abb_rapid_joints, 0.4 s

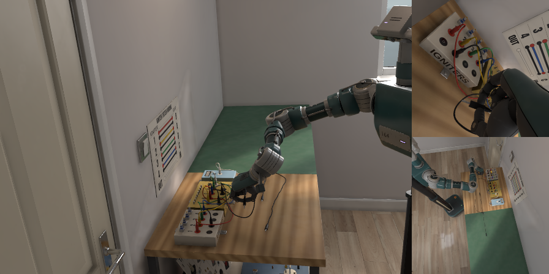R joints 64 39 -78 98 32 -107 83, 554 -208 110, -20 -27 -94, 80 -59 0, 0, tips 17 35 107, 20 55 108, 6 45 63, -10 43 56, -22 42 51. Torso joints 797. Base. Camera 1066 1003 851, -29 -89 -34, -94 33 -8
MoveAbsJ [64.0,38.8,-78.3,98.5,32.0,-106.6,82.8], vmax, fine, tool0;
g_MoveTo 0.0;
Set_thumb [17.2,35.0,106.5];
Set_index [20.4,54.7,107.9];
Set_middle [6.4,45.0,63.1];
Set_ring [-10.1,43.4,55.7];
Set_little [-21.9,41.7,51.1];
Set_torso [796.5];
Set_base [0.0,0.0,0.0];

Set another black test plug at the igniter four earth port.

MoveAbsJ [68.5,40.2,-83.5,101.7,29.9,-107.3,67.8], vmax, fine, tool0;
Set_thumb [17.9,43.7,102.4];
Set_index [20.7,47.1,103.7];
Set_middle [6.5,44.9,62.8];
Set_ring [-10.2,43.7,55.4];
Set_little [-21.4,41.7,51.1];
